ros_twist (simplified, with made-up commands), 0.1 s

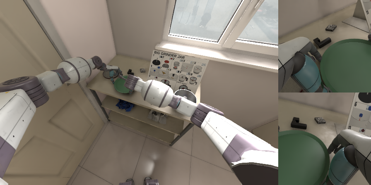R 727 -9 848, 17 21 -96, 75 -67 -2, 62, tips 13 1 152, 19 115 154, 8 54 91. L 849 139 852, -19 -22 -96, -78 62 1, 58, tips 15 -5 153, 19 -113 154, 9 -54 83. Base. Camera 130 -6 1523, 63 -5 -78, -7 -100 0

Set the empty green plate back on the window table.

right_twist: {linear: {x: 0.002, y: 0.001, z: -0.023}, angular: {x: -0.14, y: 0.11, z: -0.01}}
right_gripper: {position: 0.059}
right_thumb: {thumb_x: 0.000, thumb_y: 0.000, thumb_z: 0.000}
right_index: {index_x: 0.000, index_y: 0.000, index_z: 0.000}
right_middle: {middle_x: 0.000, middle_y: 0.000, middle_z: 0.000}
left_twist: {linear: {x: 0.001, y: 0.000, z: -0.024}, angular: {x: 0.16, y: -0.09, z: 0.02}}
left_gripper: {position: 0.043}
left_thumb: {thumb_x: 0.000, thumb_y: -0.026, thumb_z: 0.001}
left_index: {index_x: 0.004, index_y: 0.020, index_z: 0.001}
left_middle: {middle_x: 0.000, middle_y: 0.000, middle_z: 0.000}
cmd_vel: {linear: {x: 0.000, y: 0.000}, angular: {z: 0.00}}
